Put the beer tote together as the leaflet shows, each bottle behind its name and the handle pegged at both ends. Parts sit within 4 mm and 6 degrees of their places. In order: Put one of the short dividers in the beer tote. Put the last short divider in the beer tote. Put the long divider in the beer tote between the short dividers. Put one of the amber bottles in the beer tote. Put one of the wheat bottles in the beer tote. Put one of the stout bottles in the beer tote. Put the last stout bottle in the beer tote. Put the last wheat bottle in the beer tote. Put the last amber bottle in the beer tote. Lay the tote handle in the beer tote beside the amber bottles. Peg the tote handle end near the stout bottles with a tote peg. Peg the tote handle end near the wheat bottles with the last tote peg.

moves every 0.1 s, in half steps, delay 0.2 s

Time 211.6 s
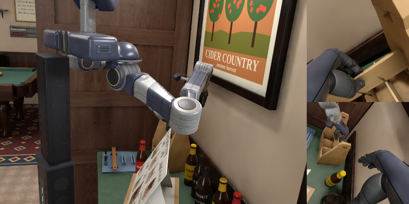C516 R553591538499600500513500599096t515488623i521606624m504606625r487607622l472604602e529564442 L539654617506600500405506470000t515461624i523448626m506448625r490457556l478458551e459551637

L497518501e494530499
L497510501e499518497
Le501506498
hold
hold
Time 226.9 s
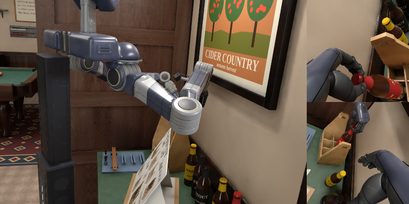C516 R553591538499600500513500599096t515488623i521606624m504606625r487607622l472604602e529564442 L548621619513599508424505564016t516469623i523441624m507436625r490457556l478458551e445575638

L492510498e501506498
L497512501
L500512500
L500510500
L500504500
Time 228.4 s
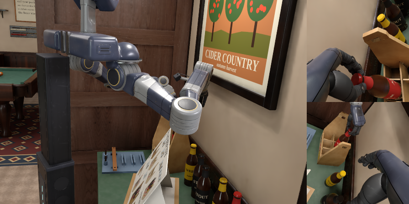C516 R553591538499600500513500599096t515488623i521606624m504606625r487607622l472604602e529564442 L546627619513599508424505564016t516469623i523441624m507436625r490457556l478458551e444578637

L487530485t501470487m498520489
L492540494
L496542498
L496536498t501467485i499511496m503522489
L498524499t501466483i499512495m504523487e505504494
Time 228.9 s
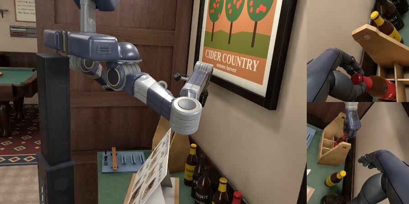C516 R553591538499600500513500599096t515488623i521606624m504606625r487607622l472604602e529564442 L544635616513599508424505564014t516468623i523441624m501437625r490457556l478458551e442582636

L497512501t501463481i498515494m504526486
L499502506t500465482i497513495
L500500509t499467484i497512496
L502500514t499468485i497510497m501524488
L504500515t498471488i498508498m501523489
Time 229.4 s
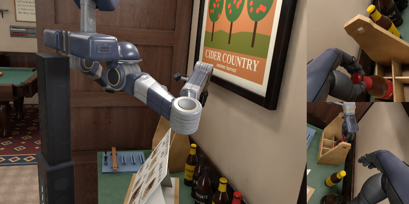C516 R553591538499600500513500599096t515488623i521606624m504606625r487607622l472604602e529564442 L545641617513599508423505564012t516467623i524443624m504436626r490457556l478458551e443584634

L502500510t498475490i499505498m500521490
Lt500479492i499500500m497519492
Lt504483495i500495502m496516494
Lt505487496i500493502m498515494
L496502500t503490498i500497501m499511496
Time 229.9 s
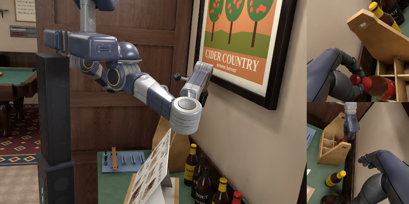C516 R553591538499600500513500599096t515488623i521606624m504606625r487607622l472604602e529564442 L546641620513599507424506564013t509469623i523446623m507435626r490457556l478458551e444584633

Lt499496499i500502499m500504499
L497502501t497500499i500504498m500499500
Lt497501499i500502499m500498500
Lt498502500i500499500m500497500
Lt499503500i500497500m500496500
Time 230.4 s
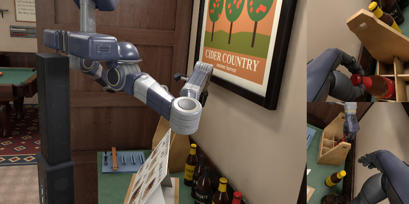C516 R553591538499600500513500599096t515488623i521606624m504606625r487607622l472604602e529564442 L546641620513599508424505564017t511471624i524443624m507434627r490457556l478458551e444584633

Lt502507500i500489500m500494499r500500503l500502504
Lt504505501i500487501m500498499r500501504l500501503
Lt504503501i500489501r500502507l501502506
Li500496501m500502500r500501504l501500503
Lt502499500i500501500r500499504l500500503
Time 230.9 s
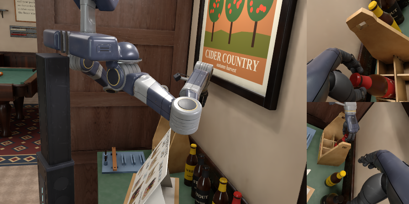C516 R553591538499600500513500599096t515488623i521606624m504606625r487607622l472604602e529564442 L546641620513599508424505564032t513477624i524431625m507428626r490458559l478460554e444584633

Lt501499500r500500502l500500502
Li500501500r500500502
hold
Lr500501501l500500501
Lr500501501
Rr500499500 Lr500501501
Ri501500500m501500500r500480501l501492504
Ri502500500r501448487l503463506 Ll501501501
Ri502500500m502500500r502437457l507439486
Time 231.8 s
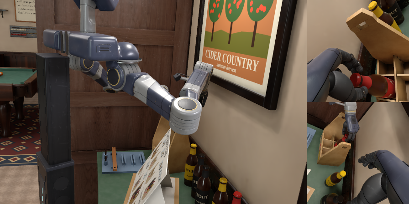C516 R553591538499600500513500599096t515488623i521606624m504606625r487606622l472604602e529564442 L546641620513599508424505564031t515476625i524430625m507430626r490460565l478460559e444584633

Rr502458447l506447460
Rr502486461l505473456
Rr501499487l501496474
Rr500500498l500500491
R499500497t500504501i501493501m500496500r500500497l500501494 L496494500t500504500i500496500m500496500
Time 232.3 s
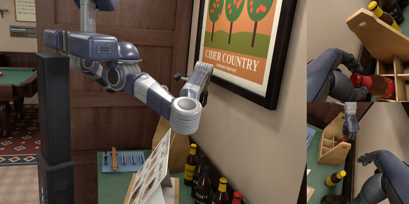C516 R553591538499600500513500599096t515488623i523606624m506606625r490540571l479538572e529564442 L546641620513599508424505564031t515476625i524430625m507430626r490460566l479461560e444584633

R505502485500494500500t500512501i501485501m500488500l500500496 L494474499t500505500i500495500
R512504470500488500500i500486501m500488500 L491454496
R519504456501482498500t500513500i500489500m500488500 L491444491
R521506448501478498500t500512500i500489500m500488500 L494442486e500472518
R520506454501480498500t500513500i500489500m500488500 L502436472499500502500
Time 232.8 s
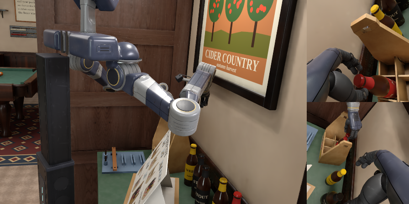C516 R555591535499600500509500600081t515498624i524592626m506596625r490540566l479539560e527565441 L545636620513599508424505564039t515481625i524426625m507426626r490460566l479461560e443583635

R514504467500486500500t500513500i500489500m500488500 L509430453496498503500
R506502483t500510500i500495500m500489500 L515430436495496502500
Rt500503500i500496500m500495500 L516438426495496502500
Rt500502500m500496500 L516456417496496503500e541474489
Rt500502500i500497500 L517474410496496503500e544478481
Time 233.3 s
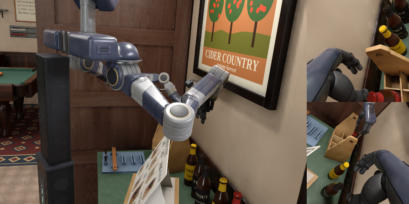C516 R559593525500600501494499600050t515514624i524577626m506580625r490540566l479539560e523568439 L547621611512599506423505563040t515481625i524425625m507426626r490460566l479461560e446575638

Rt501515498i499491499m500492498r500501498l500501498 L519492405494496504500e547490472
R497498501t500504499i500497499m500498499r500500499l500500499 L524506405494496504500e550496464
Rt500498500i500502500m500502500r500500501l501500500 L526522408495496502500
Rt499493501r500500501l500500501 L527538416495494502500
Rl500500501 L523554425493494501500
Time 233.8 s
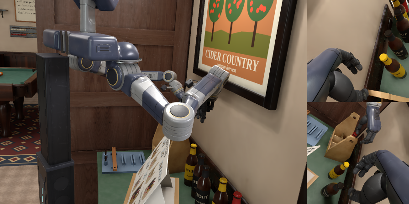C516 R559593525500600500494500600029t516526623i523569625m506571624r490540565l478539559e523568439 L553613584508600502420506560040t515481625i524425625m507426626r490460566l479461560e459570632

L517560433495496502500
L510556452497498501500e521518461
R496498500 L507544472498498499500e513514473
L501524489e504510487
L496508498
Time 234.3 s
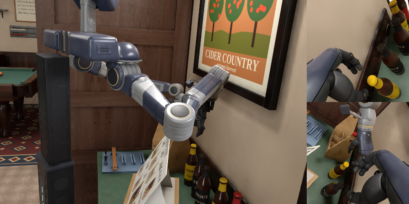C516 R560593525500600500494500600041t515519624i524574625m506575625r490540566l478539560e524568439 L560627564506600498418506556041t515481625i524425625m507426626r490460566l479461560e468576619

hold
hold
L498514499
L501532498498500499500
L499538497
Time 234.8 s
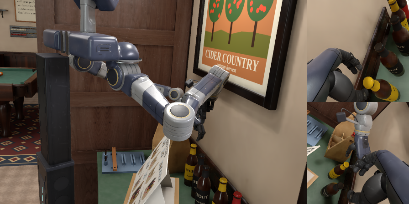C516 R559593525500600500494500600041t515519624i524574625m506575625r490540566l478539560e524568439 L560631563506600497417507556041t515481625i524425625m507426626r490460566l479461560e468577618

L500536500
L498534499
L498530499
L497516501500500500500
hold
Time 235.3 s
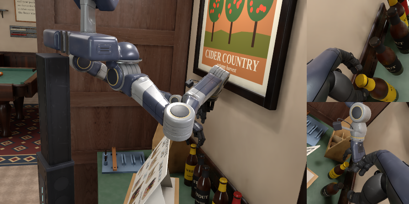C516 R560593525500600500494500600041t515519624i524574625m506575625r490540566l478539560e524568439 L561641562506600496417507556041t515481625i524425625m507426626r490460566l479461560e468581614

hold
Lt500494500i500504500m500505500
Lt500486500i500512500m500513500
Lm500513500
Lt500495500i500510500m500507499
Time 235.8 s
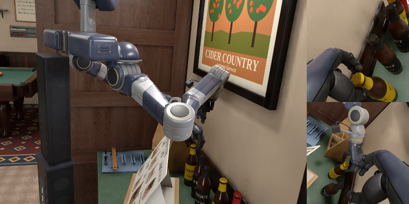C516 R560593525500600500494500600041t515519624i524574625m506575625r490540566l478539560e524568439 L561643562506600496417507556035t515478625i524427625m507429626r490460566l479461560e468582613

Lt500501500m499501499
Lt502483495i499506498m499510496r500500499l500500499
Lt504466486i498512495m499517492r500500497l500500497
Lt505463483i497514494m499519491l501500497
Lt504469487i498512495m499517492r500500497
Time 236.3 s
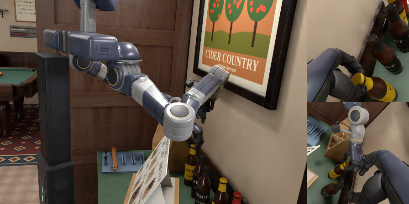C516 R560593525500600500494500600041t515519624i524574625m506575625r490540566l478539560e524568439 L561643562506600496417507556019t515471625i524438625m506436626r490460565l479461559e468582613

Lt503470487i498513495m499518492r500500497l501499497
hold
Lt502471488i498512495m499517492r500500497l500500498
Lt502472489i498511496m499517493r500500497l500500498
Lt502473489m499516493l500500498
L496492500r500499498l500499498
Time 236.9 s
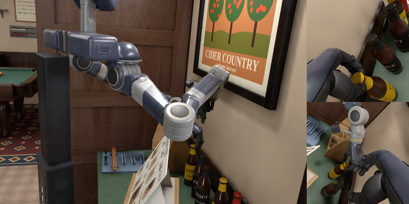C516 R560593525500600500494500600041t515519624i524574625m506575625r490540566l478539560e524568439 L561643562506600496417507556017t515469624i524438625m506436626r490460560l479460555e468583613

L496488500t501474490
L498478499t502472489m499517493r499499499l500499499
L496470500t502469486i497513495m499518491r499499499l500499499e505484509
L485466504500496500500t503466484i497515494m499520490e497484521
L469462505500492500500t503465483i497516494m499521490r500499499l500499499e485490531
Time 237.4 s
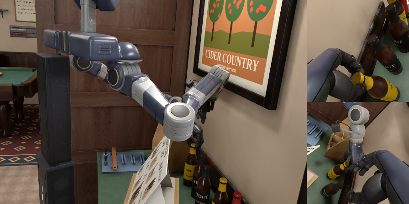C516 R560593525500600500494500600041t515519624i524574625m506575625r490540566l478539560e524568439 L561642562506600496417507556017t515469624i524438625m506436626r491459558l479460552e468582614

L442456505500486500500t503464483r500498499e465496545
L416454508500478500500t503463482i497517493m500522489e448504553
L403454509500474500500e441512549
L399454507500472500500t502465483e441516540
L398454509499472502500e442516532
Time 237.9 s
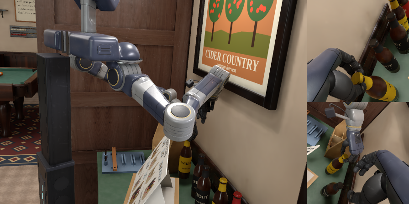C516 R560593525500600500494500600041t515519624i524574625m506575625r490540566l478539560e524568439 L550632564507600497412507546015t516468624i523438625m501438625r490457556l478458551e460581624

L401452517499472502500t499468484m506522488e442514528
L407454531500472500500e440514524
L413460547502470501500e435512524
L431468565501470503500t498469485i497515494m501521490e436506522
L456476578501470503500t499470487i497513496m499520491e441500521
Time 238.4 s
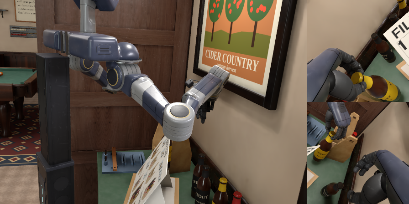C516 R560593524500600500494500600041t515519624i524574625m506575625r490540566l478539560e524568439 L524620569508600498403509521015t516467623i524439624m505436626r490457556l478458551e442586633

L481486577501474503500t501471488i498510497m498520491e456496517
L498492568499478502500t504472489i499507498m497521490e472494511
L508496548499486502500t505474490i499505498m499520491e488494507
L509496527502492501500t505476491i499504498m499518492e500496504
L507494512t505478492e505496503
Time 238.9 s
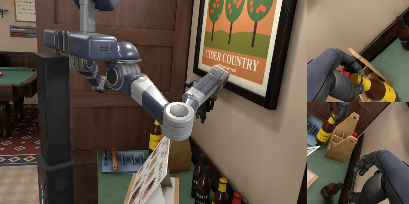C516 R559593525500600500494500600041t515519624i524574625m506575625r490540566l478539560e524568439 L514615588508600500400508495015t510468623i523442624m506434627r490457556l478458551e428586638

L505494504i499504498m499519491e505496503
Lt504475491i499506498m499521490e504498502
Lt503471488i499508497m499522489
Lt504469486i498509496m498523488
hold
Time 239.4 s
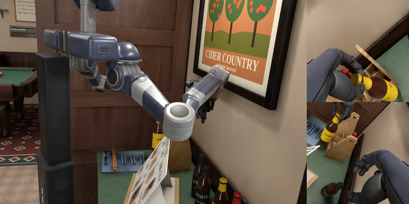C516 R560593525500600500494500600041t515519624i524574625m506575625r490540566l478539560e524568439 L517615592507600501401507491015t513468624i523441624m507434627r490457556l478458551e428586638

Lt504470487i498508497m498523489
Lt504467485i499510496m500524487
L496498498t503465484i499511496m499525487
Lt503466484
Lt500470486i498509497m506528485
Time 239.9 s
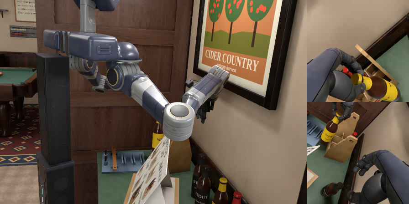C516 R560593525500600500494500600041t515519624i524574625m506575625r490540566l478539560e524568439 L517615592507600501401507491015t514468624i523442624m506435626r490457556l478458551e428586638

Lt498473487m505528485
Lt497474488i498508497m504525487
Lt497477490i498505498m501523489
L499496502t497482493i499500500m501520491
L505496504t497484494i500499500
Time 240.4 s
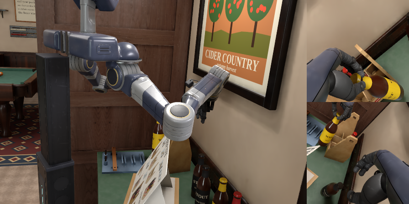C516 R560593525500600500494500600041t515519624i524574625m506575625r490540566l478539560e524568439 L517615592507600501401507491011t515465623i523445623m504434627r490457556l478458551e428586638

L513496506t499485495i500498501m500519492
L522496510t500486495i500497501m501518492
L532496516
L541496520i499500500m500520491e526486501
L553496523t501482494i499504499m498521490e532480502
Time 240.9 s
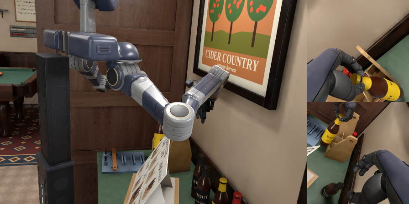C516 R559593525500600500494500600041t515519624i524574625m506575625r490540566l478539560e524568439 L520615593507600501401507491014t512467624i523443624m506433627r490457556l478458551e430585638

L562496528t502478492i499506498m497522489e540480499
L568496530t503476491m498522489e542480496
L569496531i499504498e543480494
L565496527499498497500t502475490m499522489e542480491
L557496521e541484489
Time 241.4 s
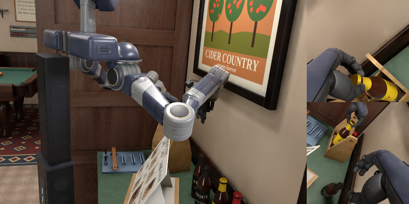C516 R560593525500600500494500600041t515519624i524574625m506575625r490540566l478539560e524568439 L536616600507600501401507491014t513468624i523443624m506435626r490457556l478458551e440581638

L547496514e537486489
L536496508t503473489i499505498m500524487e532488489
L527498504t502470487i499507497m501526486e523492489
L517502502m499525487e516496490
L506512501t503471488i499504499m495522489e508504493
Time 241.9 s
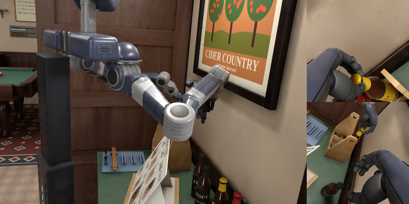C516 R560593525500600500494500600041t515519624i524574625m506575625r490540566l478539560e523568439 L552616605507600501401507491014t514468624i523443624m506435626r490457556l478458551e450576635

L497520501t504473489i500501500m496521490e500510496
L488518501t504475490e494510499
L482512500t504477491i500499500m495519491
L477508498t503479492
L476506495t502480493m498520490
